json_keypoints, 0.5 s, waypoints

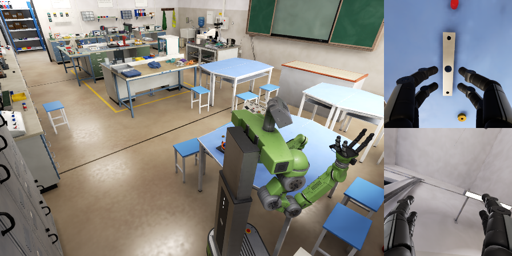R 324 -239 693, -9 -8 99, -99 -8 -9, 126, tips 18 -74 147, 18 74 147, -18 74 147, -18 -74 147. L 523 271 59, -1 0 -100, -28 96 0, 39, tips 18 28 147, 18 -27 147, -18 -28 147, -18 28 147. Base. Camera -581 -892 1233, 18 84 -51, 98 -20 0
{"right": {"points": [334.7, -229.1, 574.2, 397.0, -233.5, 700.1, 252.0, -245.0, 686.6], "thumb": [18.4, -73.9, 146.6], "index": [18.4, 73.8, 146.7], "middle": [-18.4, 73.8, 146.7], "ring": [-18.4, -73.8, 146.7]}, "left": {"points": [523.6, 270.9, 179.4, 514.8, 299.3, 59.5, 531.2, 242.7, 59.3], "thumb": [18.2, 27.6, 146.6], "index": [18.4, -27.3, 147.0], "middle": [-18.4, -27.9, 146.7], "ring": [-18.4, 28.0, 146.9]}, "base": [0.0, 0.0, 0.000]}

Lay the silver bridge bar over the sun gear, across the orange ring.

{"right": {"points": [335.0, -229.4, 574.1, 397.4, -233.7, 699.9, 252.4, -245.2, 686.6], "thumb": [18.4, -73.8, 146.7], "index": [18.4, 73.6, 146.7], "middle": [-18.4, 73.6, 146.7], "ring": [-18.4, -73.6, 146.7]}, "left": {"points": [519.6, 271.1, 133.3, 511.4, 299.4, 13.3, 527.8, 242.7, 13.3], "thumb": [18.2, 28.2, 146.6], "index": [18.4, -27.1, 147.0], "middle": [-18.4, -28.2, 146.4], "ring": [-18.4, 28.1, 146.9]}, "base": [0.2, 0.0, 0.000]}
